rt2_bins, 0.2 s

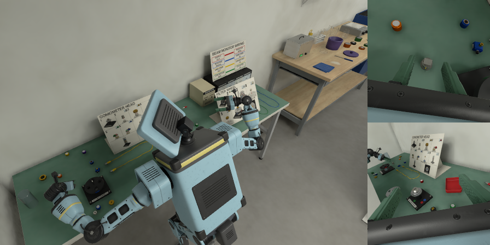R 360 -439 269, 60 78 -19, 79 -61 -1, 110. L 508 606 63, 65 -30 -70, -41 -91 1, 52. Base. Camera -503 471 1236, 60 -43 -68, -59 -81 -1

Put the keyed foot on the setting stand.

0 128 128 128 128 128 128 0 127 128 128 128 128 128 135 128 128 128
